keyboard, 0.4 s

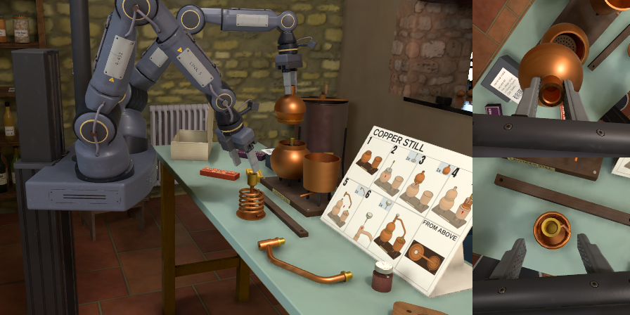R 39 385 1301, 33 90 29, 66 0 -75, 66. L 192 215 1623, 12 99 -8, -55 0 -83, 28. Base. Camera 546, 1 27 96, 100 -3 0

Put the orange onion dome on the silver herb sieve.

L> d10 f26 s45 e2 x28
